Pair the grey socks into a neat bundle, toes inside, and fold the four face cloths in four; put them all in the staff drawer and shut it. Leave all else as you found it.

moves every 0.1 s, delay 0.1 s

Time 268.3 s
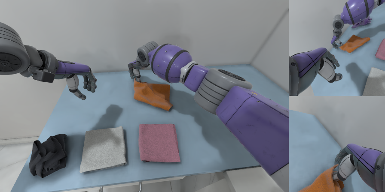C546 R490605383500600500448500585041t515519624i521574625m504575625r488574622e548552304 L454574323500600501460501408024t515472625i521434626m504433625r487433621e386532253 E494546

R500476502
R501474502499498500500e503485503
R503475500499496500500e506485503
R512477497500494500500
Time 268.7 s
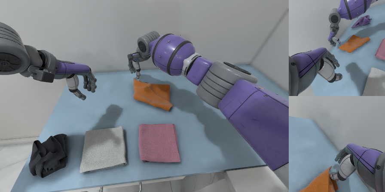C546 R490594384500600500446500584041t515519624i521574625m504575625r488574622e550547305 L454574323500600501460501408024t515472625i521434626m504433625r487433621e386532253 E494546

R520478495500492500500
R528481493500491500500
R533483492500490500500
R537487490499490500500
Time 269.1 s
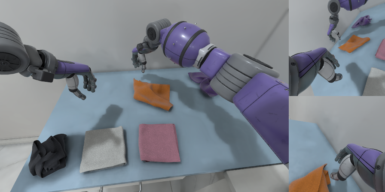C546 R500585381500600500437500577041t515519624i521574625m504575625r488574622e563545305 L454574323500600501460501408024t515472625i521434626m504433625r487433621e386532253 E494546

R537491490499491501500
R536495491500492500500
R534499491499493500500
R531500491499494500500
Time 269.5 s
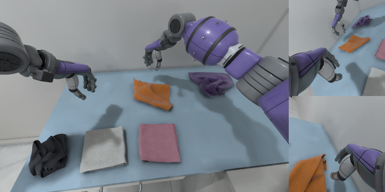C546 R515582378500600501427499568041t515519624i521574625m504575625r488574622e576546302 L454574323500600501460501408024t515472625i521434626m504433625r487433621e386532253 E494546

R532501492500495500500e525499491
R532501492500496500500
R532501491499496500500
R533503491499495500500
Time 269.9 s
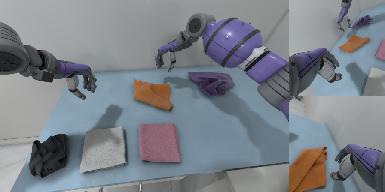C546 R529582374499600500422499563041t515519624i521574625m504575625r488574622e587547297 L454574323500600501460501408024t515472625i521434626m504433625r487433621e386532253 E494546

R532503492500495500500
R530504492500495500500
R526504492499496500500
R520504494499497500500
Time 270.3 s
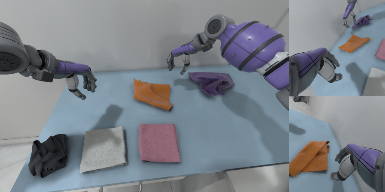C546 R542583370499600500418499557041t515519624i521574625m504575625r488574622e594548292 L454574323500600501460501408024t515472625i521434626m504433625r487433621e386532253 E494546

R513503497
R507501499
hold
hold
